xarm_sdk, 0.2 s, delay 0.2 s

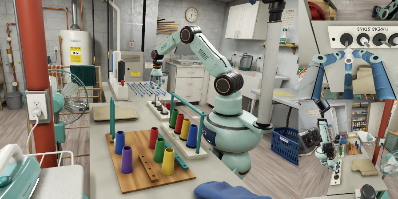R 227 -532 165, 0 1 -100, 48 88 1, 20, tips 0 -17 146, 17 10 146, -15 9 146. Base. Camera 683 919 525, -26 -92 -29, -97 25 5
arm.set_servo_cartesian([226.9, -532.2, 164.9, 179.4, -0.4, 151.5])
arm.set_gripper_position(121)
arm.move_thumb(0.0, -17.5, 145.9)
arm.move_index(16.9, 9.6, 146.0)
arm.move_middle(-14.9, 9.0, 146.3)
base.move(0.0, 0.0, 0.0)

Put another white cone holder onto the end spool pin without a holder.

arm.set_servo_cartesian([222.9, -540.2, 151.7, 179.8, -0.3, 151.4])
arm.set_gripper_position(34)
arm.move_thumb(0.0, -7.7, 141.4)
arm.move_index(2.3, 1.5, 138.2)
arm.move_middle(-2.7, 1.8, 140.0)
